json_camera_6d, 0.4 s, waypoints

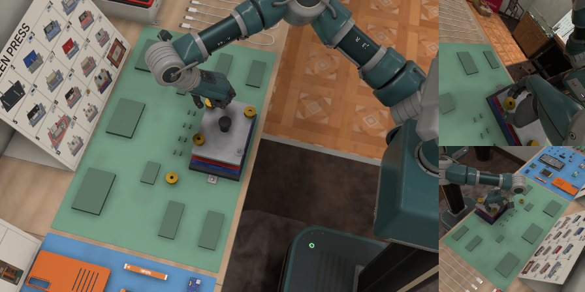R -20 -110 1169, -2 50 87, 96 -23 16, 38, tips 15 20 125, 24 73 126, 6 73 125, -10 40 66, -22 39 58. Base. Camera 1051, 2 -49 -87
{"arm": {"position": [-0.020, -0.110, 1.169], "rotation": [-0.277, -0.835, 0.475, 0.961, -0.229, 0.158], "gripper": 0.038, "thumb": [0.015, 0.020, 0.125], "index": [0.024, 0.073, 0.126], "middle": [0.006, 0.073, 0.125], "ring": [-0.010, 0.040, 0.066], "little": [-0.022, 0.039, 0.058]}, "base": [0.000, 0.000, 0.000]}

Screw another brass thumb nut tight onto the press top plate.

{"arm": {"position": [-0.020, -0.112, 1.169], "rotation": [-0.924, -0.338, 0.178, 0.382, -0.800, 0.462], "gripper": 0.037, "thumb": [0.015, 0.021, 0.125], "index": [0.024, 0.073, 0.126], "middle": [0.006, 0.073, 0.125], "ring": [-0.010, 0.040, 0.066], "little": [-0.021, 0.039, 0.060]}, "base": [0.000, 0.000, 0.000]}
